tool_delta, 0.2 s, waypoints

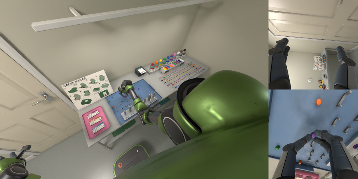R -115 848 572, 7 100 -3, 93 -7 -36, 5, tips 0 -12 145, 12 11 147, -12 8 146. L -641 511 23, -92 0 39, 0 100 0, 126, tips 0 75 145, 12 -74 147, -12 -74 147. Base. Head -33 52. Camera 899, 0 78 62, 100 0 0

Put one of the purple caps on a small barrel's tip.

R484512446500500500495t500503499i500496499m500500500 L500500500500500500500 B500500500
